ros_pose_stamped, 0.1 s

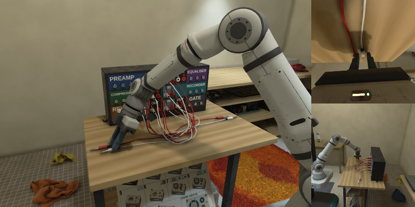R 492 454 27, -10 51 -85, -98 -20 -1, 22. Base. Camera -156 487 422, 90 -27 -35, -29 -96 -1
pose: {position: {x: 0.4918, y: 0.4538, z: 0.0272}, orientation: {x: -0.746, y: 0.608, z: 0.209, w: 0.175}}
gripper: {position: 0.0222}
base: {forward: 0.0000, left: 0.0000, turn_left: 0.000}

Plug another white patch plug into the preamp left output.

pose: {position: {x: 0.4918, y: 0.4539, z: 0.0188}, orientation: {x: -0.746, y: 0.608, z: 0.208, w: 0.175}}
